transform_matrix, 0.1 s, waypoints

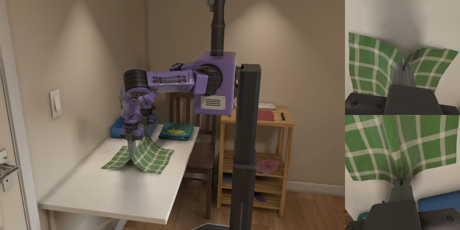R 434 -91 875, 0 0 -100, 100 0 0, 2. L 435 156 876, 1 0 -100, 100 0 1, 2. Base. Camera -71 1509 1526, 21 -93 -31, -98 -22 0
right matrix: -0.002 1.000 0.005 0.434 1.000 0.002 -0.003 -0.091 -0.003 0.005 -1.000 0.875; gripper: 0.002
left matrix: 0.002 1.000 0.005 0.435 1.000 -0.002 -0.005 0.156 -0.005 0.005 -1.000 0.876; gripper: 0.002
base: 0.000 0.000 0.000

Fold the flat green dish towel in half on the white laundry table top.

right matrix: -0.001 1.000 -0.005 0.448 1.000 0.001 -0.006 -0.091 -0.006 -0.005 -1.000 0.917; gripper: 0.000
left matrix: 0.004 1.000 0.000 0.448 1.000 -0.004 -0.004 0.156 -0.004 0.000 -1.000 0.918; gripper: 0.000
base: 0.000 0.000 -0.001
